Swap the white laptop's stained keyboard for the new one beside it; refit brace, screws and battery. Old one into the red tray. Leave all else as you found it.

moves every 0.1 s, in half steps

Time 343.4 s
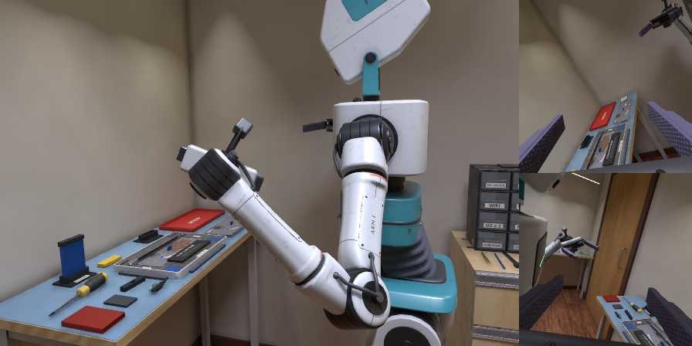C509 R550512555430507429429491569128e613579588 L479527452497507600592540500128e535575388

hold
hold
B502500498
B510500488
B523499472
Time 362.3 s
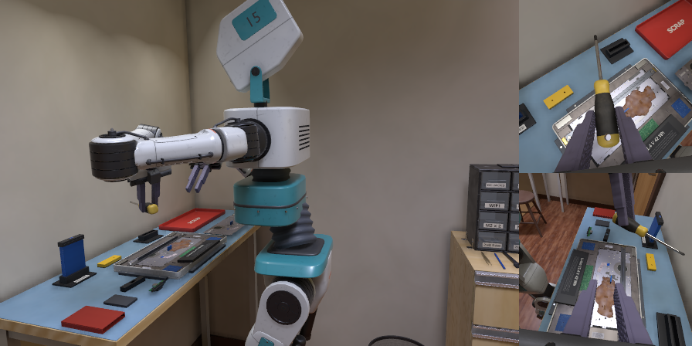C509 R437566587475563427405500532026e510571648 L411570540485586549581482556031e427519432

L543510545502574500500
L543514545500574500500
L541516542500572502500
L536516536502564502500
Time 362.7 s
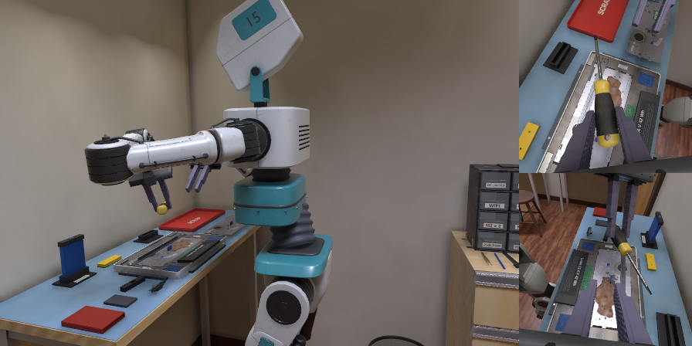C509 R437566587475563427405500532026e510571648 L419572549510586551598482511031e421522441

L532514530502556502500
L528510524502546502500
L521506519502536500500
L513506513502526500500
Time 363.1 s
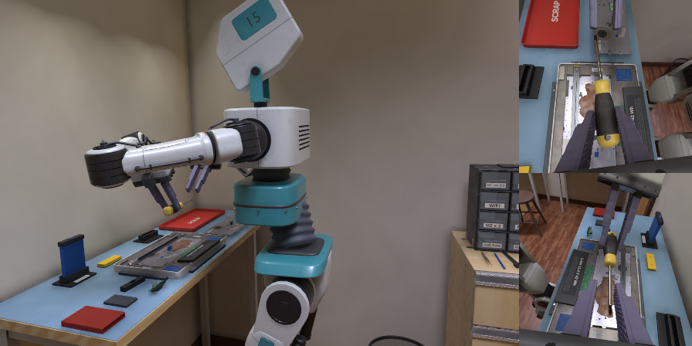C509 R437566587475563427405500532026e510571648 L426575555529585544595482473031e416525451

L506504508500516500500
hold
L502500500500502500500
hold
hold
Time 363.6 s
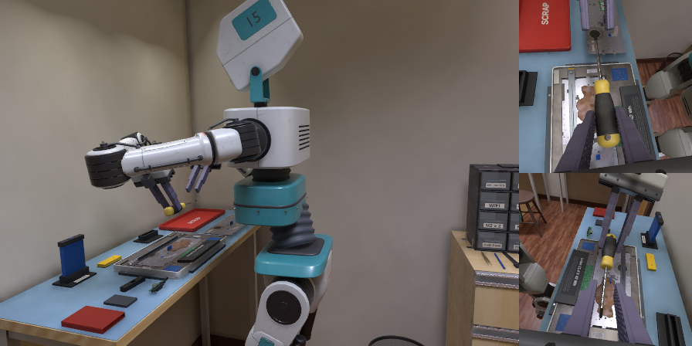C509 R437566587475563427405500532026e510571648 L426575556531585543593482468031e415526453

R495510490
R493520478498502500500
R488532467
R485542457
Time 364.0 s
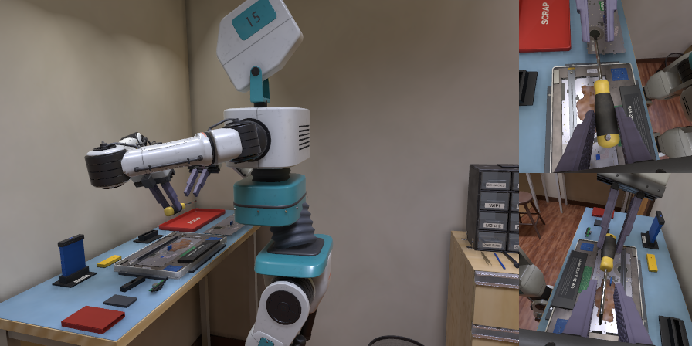C509 R435570583475563426405500533026e510574645 L426575556531585543593482468031e415526453

R485538459
R488530467
R492524474
R493518480
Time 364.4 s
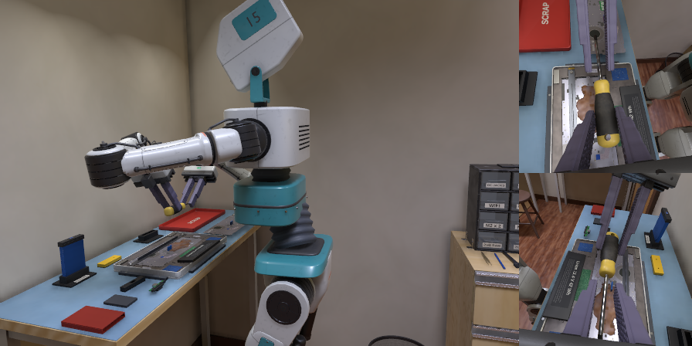C509 R433577575475563426405500533026e509577641 L426575556531585543593482468031e415526453

R495510488
hold
hold
R502498502500500500474
hold
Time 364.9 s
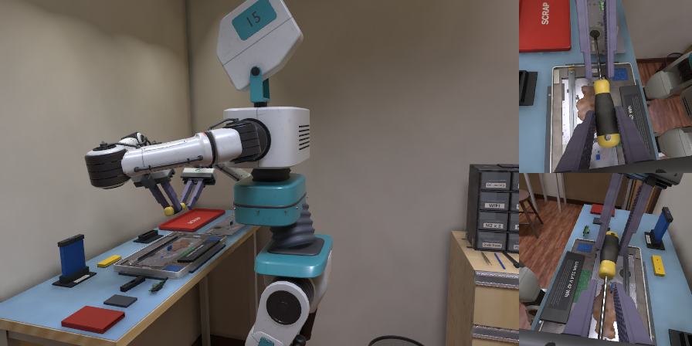C509 R432578573475563426405500533026e509577640 L426575556531585543593482468031e415526453

R500500500
hold
hold
hold
hold
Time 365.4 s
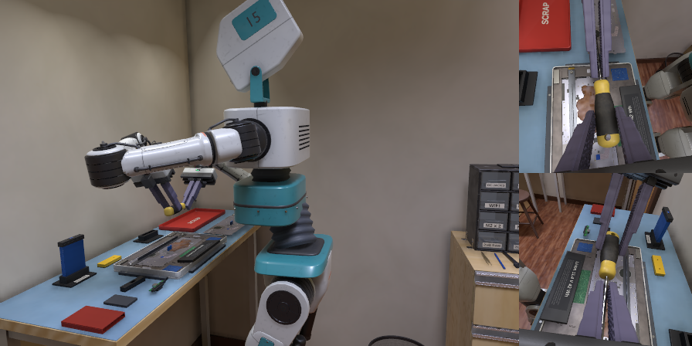C509 R432578573475563426405500533005e509577640 L426575556531585543593482468031e415526453

hold
hold
hold
L500500500500500500521
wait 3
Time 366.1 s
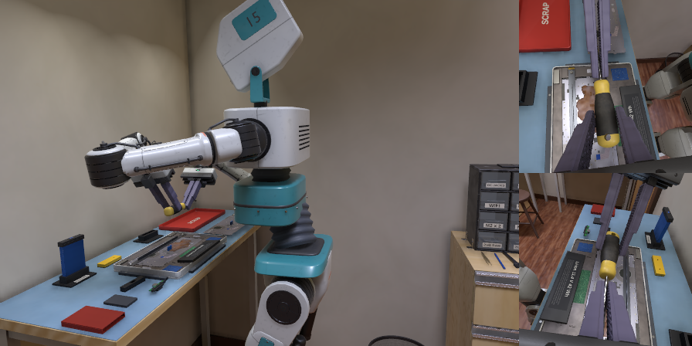C509 R432578573475563426405500532005e509577640 L426575556531585543593482468032e415526453

hold
hold
R500498500498500500500 L500498502504500500500
R500498500492500502500 L502496506510500499500
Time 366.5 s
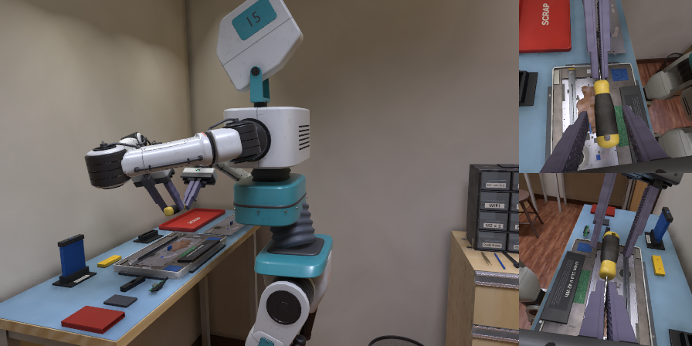C509 R432578573475563426405500533005e509577640 L426575556531585544593482468052e415526453

R500498498486500505500e523514485 L505494510520498499500
R500498498478500507500 L505492514532496498500
R500496496475500510500 L505488518542496497500
R498494496471500510500 L507484522550496497500
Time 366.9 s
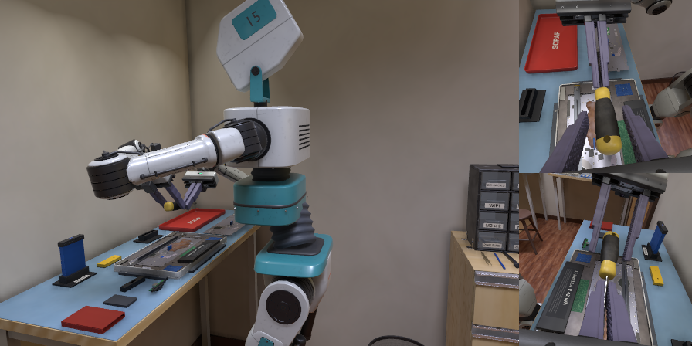C509 R432578573472552419405500532005e516581636 L427574559531575559594487467052e421531444

R498494498471500510500 L507482522550496497500
R500494500475500510500 L507484518544496497500
R500494500478500507500 L505488512534496498500
R500496500484500505500 L502492508524498499500
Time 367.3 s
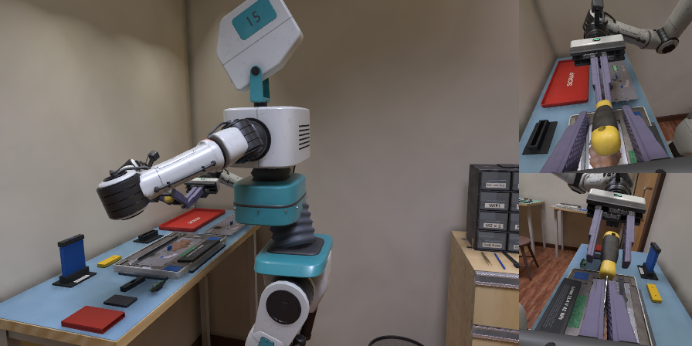C509 R432576573469530410405500532005e522584631 L429570563529548583595498467052e430539435

R500500500492500504500 L500494506514500499500
Le502498496
hold
hold
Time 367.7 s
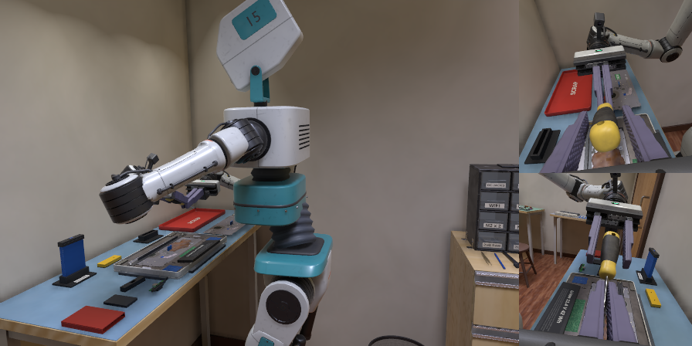C509 R432576573469526409405500532005e523585630 L429569564529542586595500467052e431540434

hold
hold
L502504506
L503508512502500500500
L503508514
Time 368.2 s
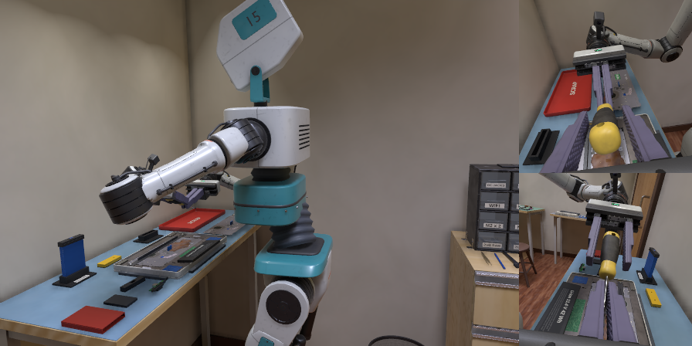C509 R432576573469526409405500532005e523585630 L429570565530542586595500467052e430541435

L505506512
hold
hold
hold
L498500500500500500460
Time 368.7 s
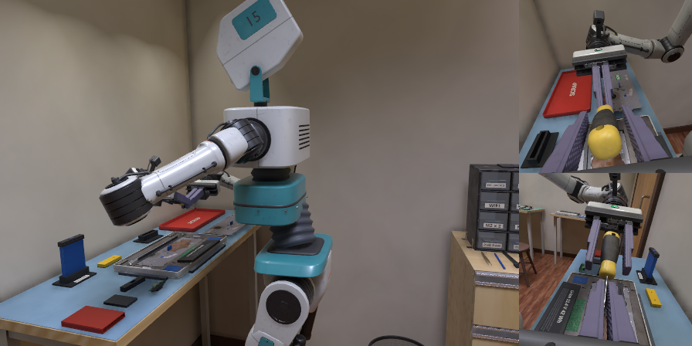C509 R432576573469526409405500532005e523585630 L430571566530541586595500467052e430542436

L500500500500500500460
L500500500500500500460
L500500500500500500460
L500500500500500500490
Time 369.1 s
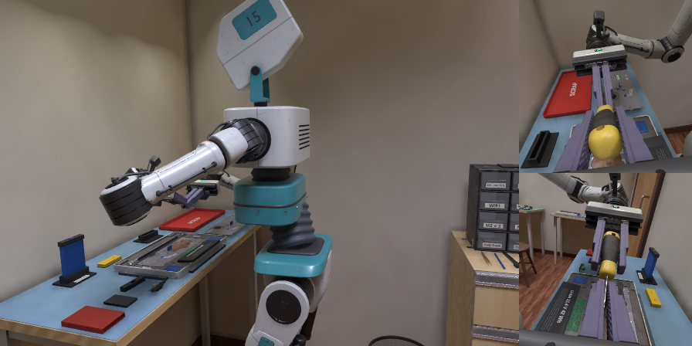C509 R432576573469526409405500532005e523585630 L430571566530542586595500467033e430542436

L500500500500500500490
L500500500500500500490
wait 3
R500498500498500500500
hold
hold
R500500498500500500525
hold
hold
R500498500
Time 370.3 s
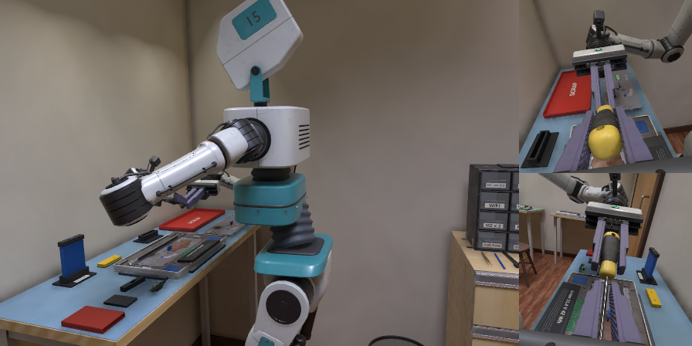C509 R432576572469526409405500532024e523585630 L430571566530541586595500467033e430542436

L500500500
hold
R502496506
R507486516
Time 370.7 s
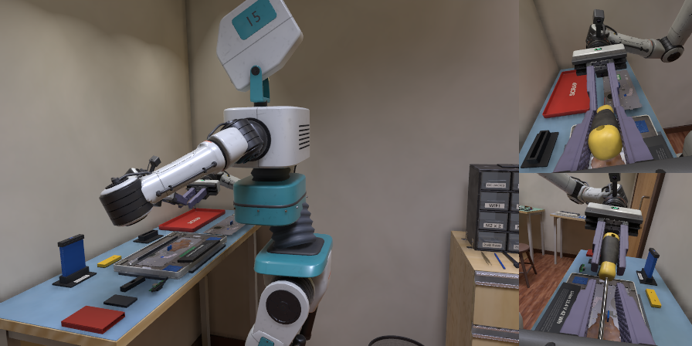C509 R432576573469526409405500532030e523585630 L430571566530541586595500467033e430542436

R512470533
R515456553500502498500e502486528
R512468571506508494486e510482535 L500498502500502504500
R503498586515518487500e523476541 L498498504498506508500
